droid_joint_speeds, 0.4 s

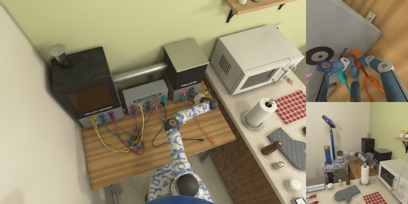R joints 3 96 -85 80 -37 -88 -94, 645 -338 59, 73 12 -68, -67 -6 -74, 10, tips 0 -16 147, 12 6 147, -10 1 144. Torso joints 588. Base. Camera 9 180 1335, 47 -15 -87, -32 -95 -1

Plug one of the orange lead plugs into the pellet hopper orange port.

[-0.26, 0.01, 0.01, 0.30, 0.06, 0.27, 0.06, 1.00, 0.000, 0.000, 0.000, 0.000, 0.000, 0.000, 0.000, 0.000, 0.000, 0.000, 0.000, 0.000, 0.000]
